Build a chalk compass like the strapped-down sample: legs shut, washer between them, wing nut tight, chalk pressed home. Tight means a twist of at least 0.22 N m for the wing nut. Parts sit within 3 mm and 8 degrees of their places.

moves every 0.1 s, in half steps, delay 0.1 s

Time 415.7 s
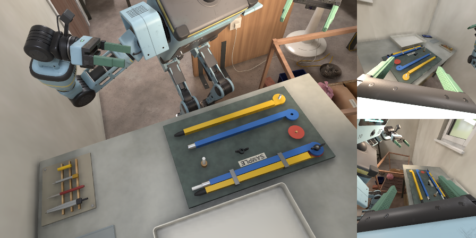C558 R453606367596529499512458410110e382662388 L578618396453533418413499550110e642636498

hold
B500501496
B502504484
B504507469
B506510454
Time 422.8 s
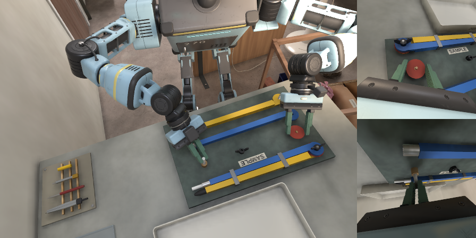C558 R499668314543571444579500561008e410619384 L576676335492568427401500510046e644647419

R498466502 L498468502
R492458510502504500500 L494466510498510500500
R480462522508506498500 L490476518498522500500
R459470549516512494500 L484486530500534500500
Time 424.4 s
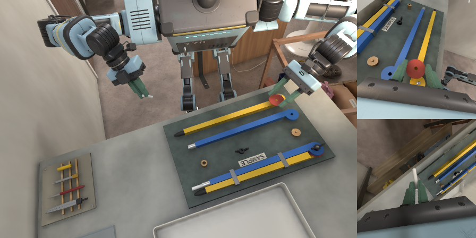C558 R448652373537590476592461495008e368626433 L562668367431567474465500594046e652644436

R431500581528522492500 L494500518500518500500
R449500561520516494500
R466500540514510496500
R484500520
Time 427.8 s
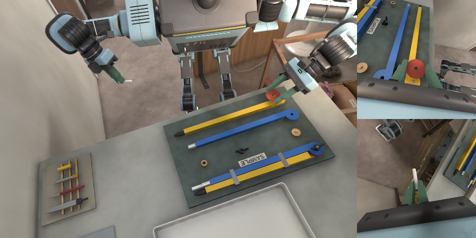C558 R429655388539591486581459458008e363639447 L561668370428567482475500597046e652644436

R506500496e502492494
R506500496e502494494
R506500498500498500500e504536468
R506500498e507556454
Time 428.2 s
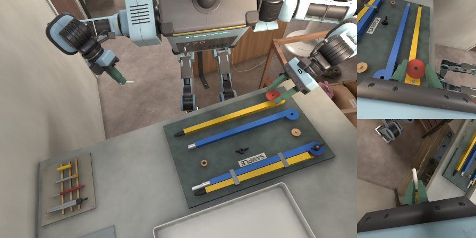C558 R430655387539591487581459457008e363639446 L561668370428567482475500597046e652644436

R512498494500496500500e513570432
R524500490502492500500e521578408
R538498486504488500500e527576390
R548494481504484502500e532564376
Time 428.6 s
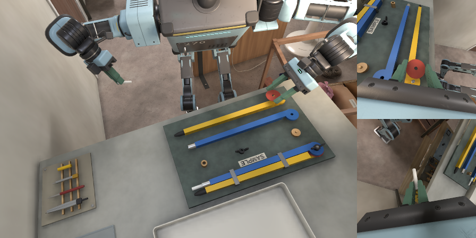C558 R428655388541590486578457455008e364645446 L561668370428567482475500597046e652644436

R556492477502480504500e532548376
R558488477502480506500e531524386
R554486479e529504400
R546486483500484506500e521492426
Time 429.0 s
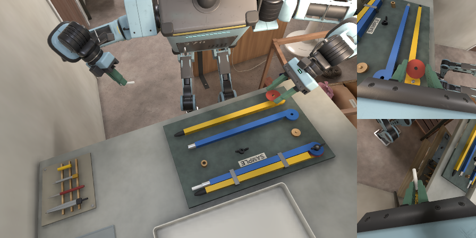C558 R433655385542590490581458458008e366652434 L561668370428567482475500597046e652644436

R532490488e513486454
R512494494e506490484
R502498500e500496500
R502498500e500496500
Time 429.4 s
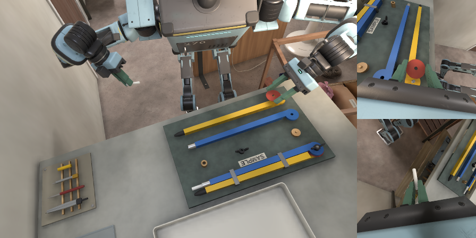C558 R438653384541591492583459462008e368650428 L561668370428567482475500597046e652644436

Re500498500
hold
hold
hold
R506506488506504498500 L516500504
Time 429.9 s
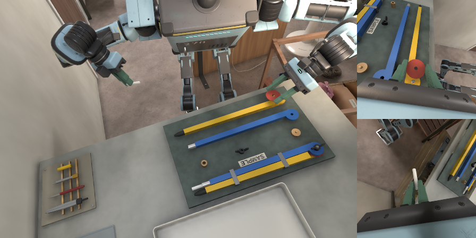C558 R438653384541591492583459462008e368649428 L561668370428567482475500597046e652644436

R516512472512508498500 L530500510
R527518454518514496500e527520444 L534500510
R535522438522520492500e531512442 L530502508
R543526423528524490500e541516431 L518506506
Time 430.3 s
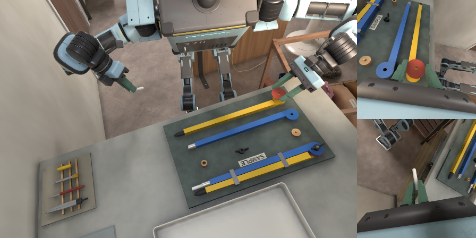C558 R443657374544590499577462449008e373653417 L567668372428567482475500597046e654643442

R549528413532528490500e551520425 L506512502500500498500
R553526409532530490500e551508431 L500516500
R553522405534530490500e555500433 L500516500
R553516405534530488500 L500510500
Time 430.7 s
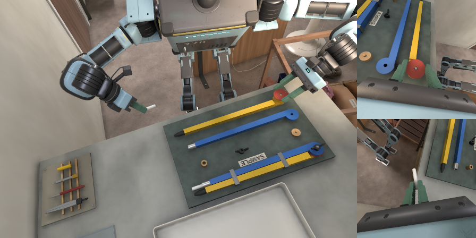C558 R454662355552585511561473426008e385655401 L568671372429568482475500597046e654643443

R555516405534530488500
R553524407532530490500 L500500500
R551532411530530490500
R543542423526526490500
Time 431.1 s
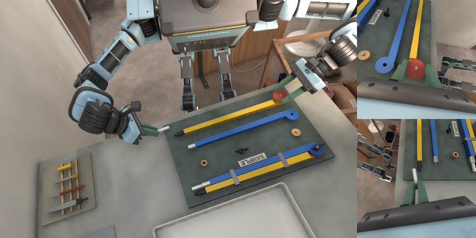C558 R465667335562576519542489410008e401657388 L568672372429568482475500597046e654644443

R535548438522520492500
R525540454516514494500
R516528470510510496500
R506512486
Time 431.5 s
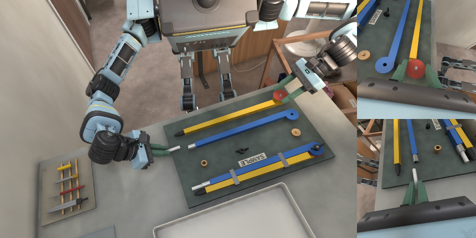C558 R471675324567571522531500405008e410658383 L568672372429568482475500597046e654644443

R502504496500502500500
hold
hold
hold
R506498502 L500508500
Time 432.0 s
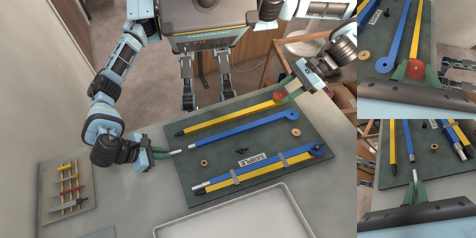C558 R471676324567571521530500405008e410658382 L568672372429568482475500597046e654644443

R512498504 L500518500
R516498504 L500520500
R514498504 L500518500500500500516
R508498502 L500512500
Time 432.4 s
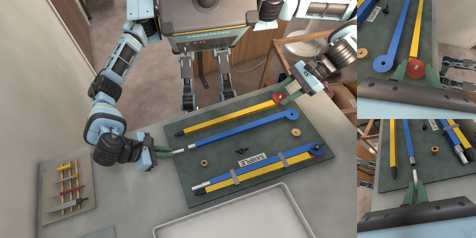C558 R474675325567571521530500405008e411659382 L568676372429568482475500597046e654644444

hold
R500500500
hold
hold
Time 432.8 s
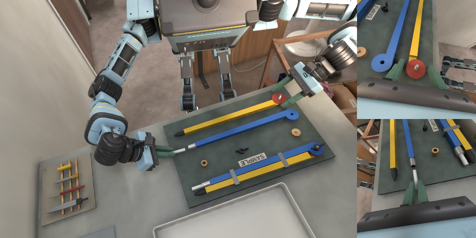C558 R475675325567571521530500405008e411659382 L568676372429568482475500597062e654644444

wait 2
L500496500
L500482500
L498466498
L488460492
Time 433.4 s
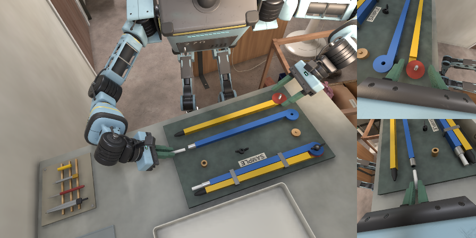C558 R475675325567571521530500405008e411659382 L568672372429568482475500597062e654644443

L472460480500500502496
L444472461500498502500
L419486443500498502490
L405490433500498502500
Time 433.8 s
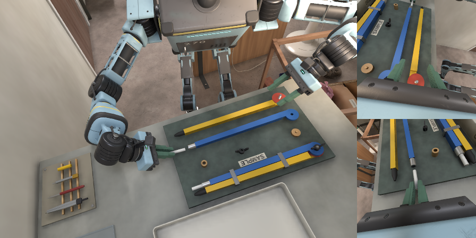C558 R475675325567571521530500405008e411659382 L557666364428567481475500597048e649645429

L403490431498496504500e445498395
L403496431498496504500e439494403
L405500433498496502500
L411502437500496502500
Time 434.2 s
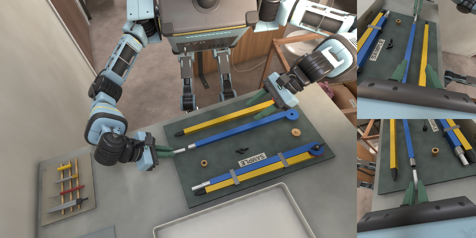C558 R475675325567571521530500405008e411659382 L536665349428566479473500596048e636644407

L421502443500496502500
L441500455498496502500
L462498470
L482498486
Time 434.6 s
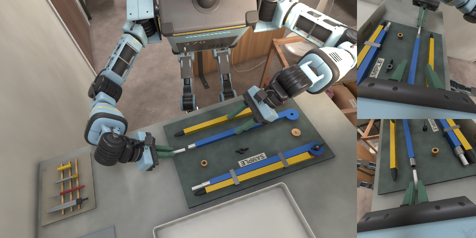C558 R475675325568571521530500405008e411659382 L522665340427565478471500596048e624645396

L494500496
hold
hold
hold
L498516496
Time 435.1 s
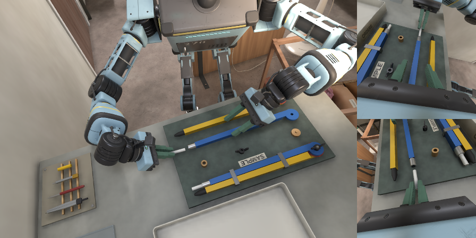C558 R475675325567571521530500405008e411659382 L521665339427565477470500596048e623645395

L494532494
L490540496
L490538496
L492534496e496510498
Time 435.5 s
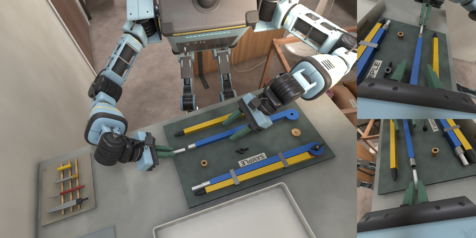C558 R475675325567571521530500405008e411659382 L520673338427565477470500596048e622648395

L494528498
hold
L500506500
hold
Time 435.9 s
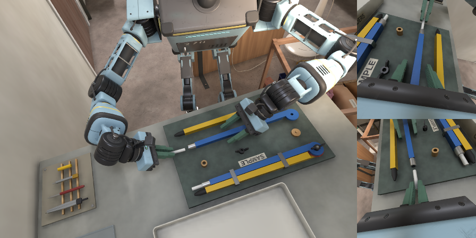C558 R475675325567571521530500405008e411659382 L519677338427565477470500596048e622649395

L500500500500500500460
L500500500500500500460
L500500500500500500460
hold
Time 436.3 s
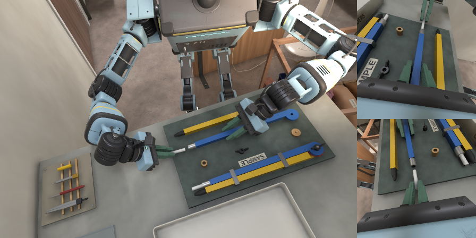C558 R475675325567571521530500405008e411659382 L519677338427565477470500596018e622649395

hold
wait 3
R500500500502500494500
R502500498504500488500
R502502498506500486500
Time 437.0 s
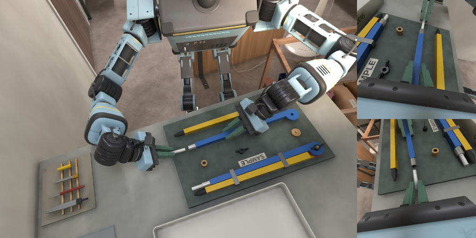C558 R475675325569569522530500405008e411660382 L519677338427565477470500596018e622649395

R502502500504500486500
R500500500502500492500
hold
hold
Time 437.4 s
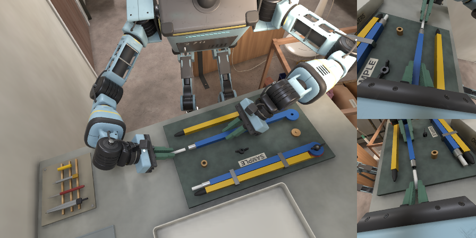C558 R475675324575562523530500405008e412661383 L519677338427565477470500596018e622649395

hold
hold
R508500502
R514500504
R514502504
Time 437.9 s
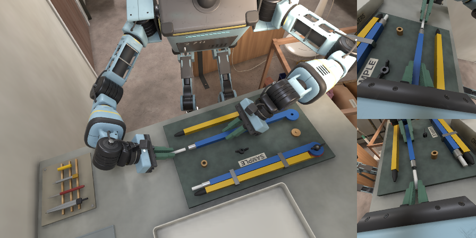C558 R476675325574563524530500405008e412662383 L519677338427565477470500596018e622649395

R514500504
R514500504
R512500504
hold
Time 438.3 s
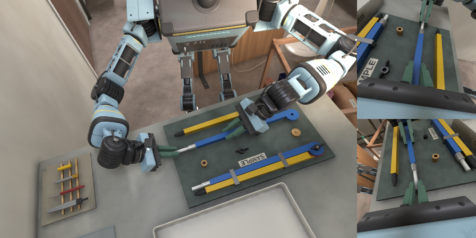C558 R479675326574563523530500405008e412662382 L519677338427565477470500596018e622649395

R502500500
hold
R500500500
R502500500
R510500504
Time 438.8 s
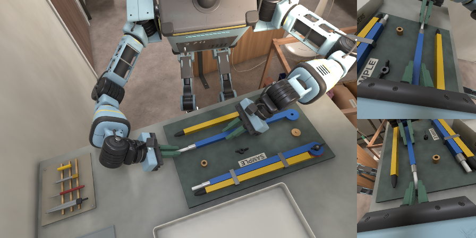C558 R480675326574563524530500405008e413662382 L519677338427565477470500596018e622649395

R520500508
R522500508
R520500506
R518500506
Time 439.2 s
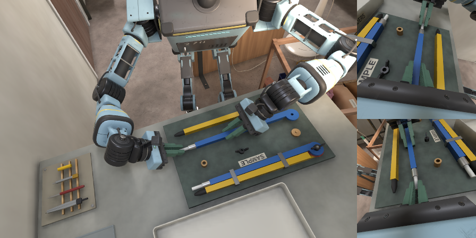C558 R483675327574563523530500405008e413663382 L519677338427565477470500595018e622649395

R522500508
R526500510
R530500510 L492500500500500502500
hold
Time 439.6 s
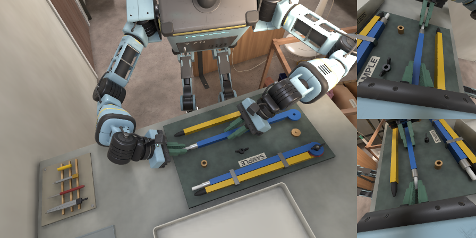C558 R485675328574564523529500404008e414663382 L521677338428565477470500595018e623649395

hold
L482498498
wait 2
R512500504
R504500502
R496500500
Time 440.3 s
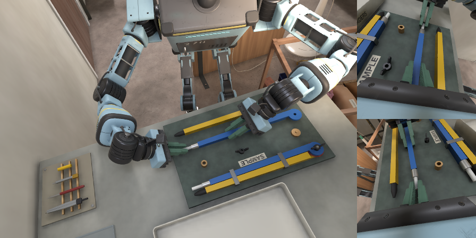C558 R485675328574564523530500404008e414663382 L521677338428565477470500595018e623649395

R492500498
R488502496
R484502494
R486500494500500500500
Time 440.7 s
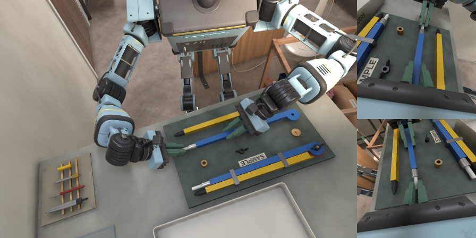C558 R483675327575562524531500405008e413663382 L519677338427565477470500595018e622649394

hold
L506500502
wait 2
R498500498
R504500500500502500515 L506500502500500500525
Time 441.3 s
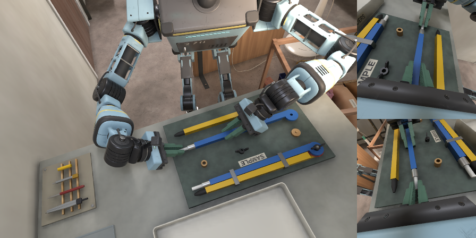C558 R483675327575562524531500405008e414663382 L518677338427564477470500595018e622649394

hold
R502498500
hold
R500500500
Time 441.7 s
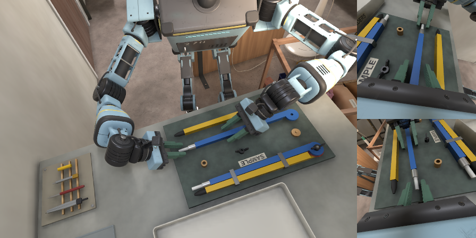C558 R484675327575562524530500405023e414663382 L519677338427564477470500595043e622649395

hold
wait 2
L500482500
L500464500500502498500
L502460496502502490500
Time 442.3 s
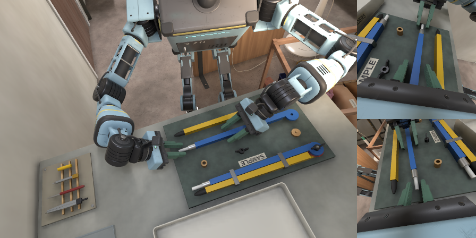C558 R484675327575562524530500405023e414663382 L519674338427564477470500595043e622648394

L506468488504502482500
L512480480508504470500
L518492474509506458497
L520498470509506450500
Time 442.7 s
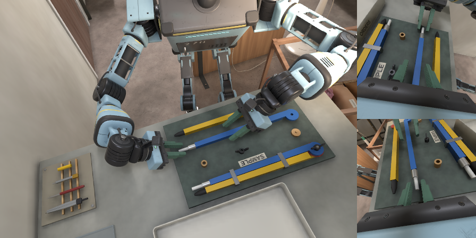C558 R484675327575562524530500405023e414663382 L521668335439577482473501596043e614638389

L522500468511506446500
L524504468513504446500
L524508468515504448500
L522508472513502454500
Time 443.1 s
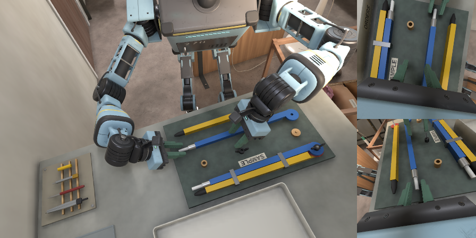C558 R483675327575562524530500405023e414663382 L526668328473596492478502597042e595628382

L518504478512502462500
L514500484508502472500
L508500488504500482500
L504500494502500490500
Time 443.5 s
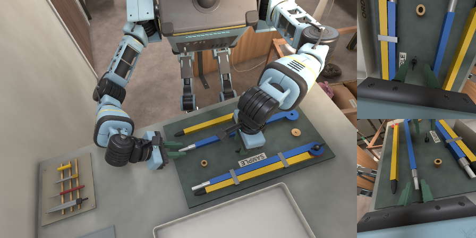C558 R483675327575562524530500405023e414663382 L529669324497600500480500598040e582624380

hold
L500500500
hold
hold
L504512500500498500500
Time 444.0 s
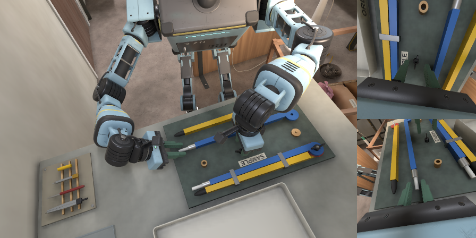C558 R484675327575562524530500405023e414663382 L530669323500600500480500598040e581624380

L506524502
L506532502500498500500
L504532500
L502530500
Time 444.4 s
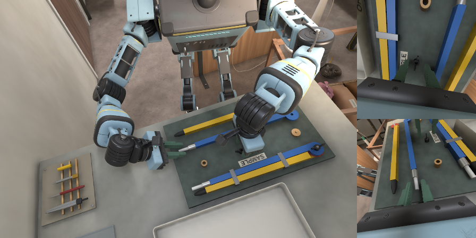C558 R484675327575562524530500405023e414663382 L531674323500600500478500598040e583627380

L502522500
L500512500
hold
hold
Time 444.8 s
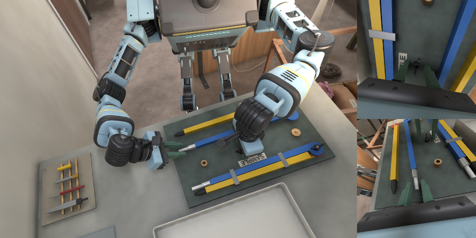C558 R484675327575562524530500405023e414663382 L531678323500600500478500598040e583628380

L500500500500500500461
hold
hold
hold
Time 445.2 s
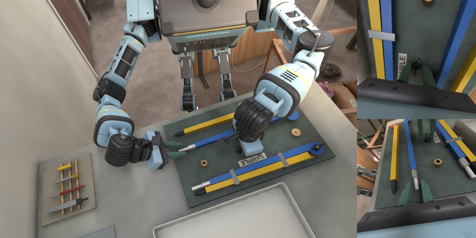C558 R484675327575562524530500405023e414663382 L531678323500600500478500598018e583628380

hold
hold
R494484498 L500482502
R492470498 L504464502500498500500
R504462502 L516452502500492500500
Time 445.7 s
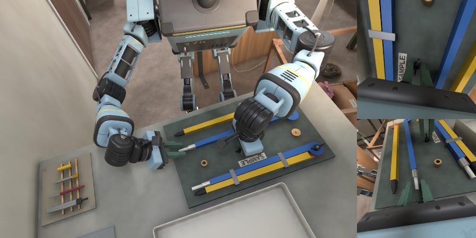C558 R483673327575562524530500405023e413661382 L531675324500600500478500598017e583626380

R524464508500500500503 L534454502500486500500e522470510
R558470519 L564462501500472500500
R586482529500500500510 L590470503500458500500
R602490533 L606476505502450500500
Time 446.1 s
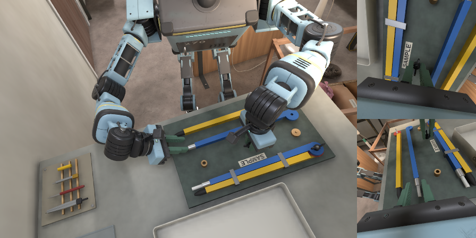C558 R491666330575562524530500405033e417660380 L541666324500600500462500593017e593622383

R604490533500500498505 L610474507500448500500
R602494535 L600476507500454500500
R604498535502500498500 L586478505500462500500
R604502533 L560484501502472500500
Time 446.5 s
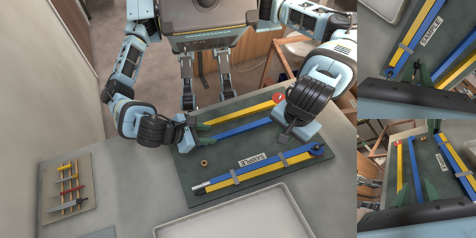C558 R514665337575562524530500405040e427661377 L564661325500600500432500573017e607620389

R602504533 L540490502502482500500
R594502533500500498500 L520496500500490500500
R582500529
R560500519
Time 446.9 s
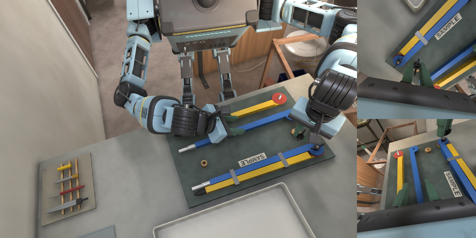C558 R535665344576561525531500405040e439662375 L571659325500600500423500564017e610619390

R540498512
R520498506
hold
hold
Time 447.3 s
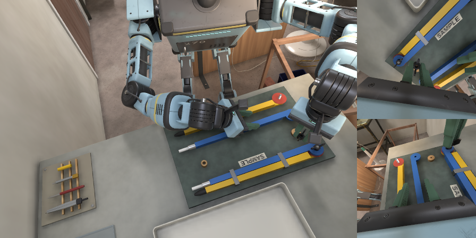C558 R543665347576561524530500405040e443661375 L571659325500600500424500564017e610619390

hold
hold
R502514502500498500504
R506530504500498500506
R508538504
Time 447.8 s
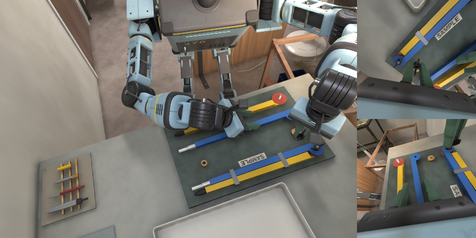C558 R543667347576560525531500405046e443663375 L571659325500600500424500565017e610619390

R506536504
R506530502
R506524502
R504514500
